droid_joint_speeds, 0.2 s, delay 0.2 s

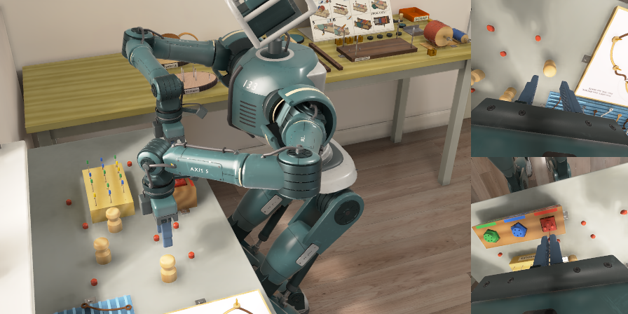R joints 104 11 -91 108 -76 88 -83, 333 32 147, 0 -1 -100, 0 100 -1, 4. L joints 118 65 -115 108 102 -87 41, 426 322 132, 0 -1 -100, -2 100 -1, 44. Torso joints 253. Base. Camera 588 1346 970, -26 -81 -53, -95 33 -2

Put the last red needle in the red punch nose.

[-0.10, -0.01, -0.13, 0.02, -0.14, -0.12, 0.02, 1.00, 0.00, 0.00, 0.00, 0.00, 0.00, 0.00, 0.00, 0.60, 0.001, 0.000, 0.000, 0.00]
